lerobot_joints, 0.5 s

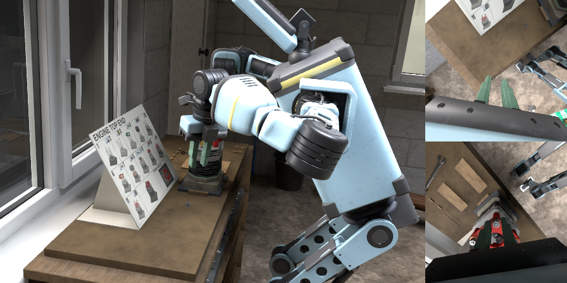R joints 129 32 -89 125 -80 91 -148, 378 -95 233, -1 -1 -100, -87 49 0, 22. L joints 120 94 -72 132 -76 93 -10, 349 390 271, 12 -14 -98, -77 -64 0, 22. Torso joints 364. Base. Camera 128 1473 665, 16 -94 -29, -98 -19 7
{"right_j1.pos": 129.2, "right_j2.pos": 31.6, "right_j3.pos": -89.4, "right_j4.pos": 124.8, "right_j5.pos": -80.3, "right_j6.pos": 90.6, "right_j7.pos": -147.8, "right_grip.pos": 20, "left_j1.pos": 120.0, "left_j2.pos": 94.1, "left_j3.pos": -71.8, "left_j4.pos": 132.2, "left_j5.pos": -75.9, "left_j6.pos": 92.9, "left_j7.pos": -10.2, "left_grip.pos": 20, "t1.pos": 363.5, "forward.pos": 0.0, "left.pos": 0.0, "turn_left.pos": 0.0}

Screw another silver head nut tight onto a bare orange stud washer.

{"right_j1.pos": 130.0, "right_j2.pos": 31.9, "right_j3.pos": -90.3, "right_j4.pos": 124.8, "right_j5.pos": -79.9, "right_j6.pos": 89.7, "right_j7.pos": -130.8, "right_grip.pos": 0, "left_j1.pos": 120.0, "left_j2.pos": 94.1, "left_j3.pos": -71.8, "left_j4.pos": 132.2, "left_j5.pos": -75.9, "left_j6.pos": 92.9, "left_j7.pos": -10.2, "left_grip.pos": 20, "t1.pos": 363.6, "forward.pos": 0.0, "left.pos": 0.0, "turn_left.pos": 0.0}
